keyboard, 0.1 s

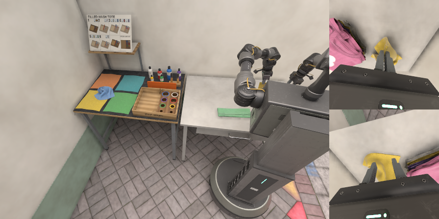R 1016 947 1065, -15 99 7, -15 5 -99, 43. L 810 919 1100, 18 98 2, 30 -7 95, 4. Base. Camera 1855, -4 74 67, 100 6 0

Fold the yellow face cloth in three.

R> a4 r1 w1 L> a14 f3 w2 q2 x2
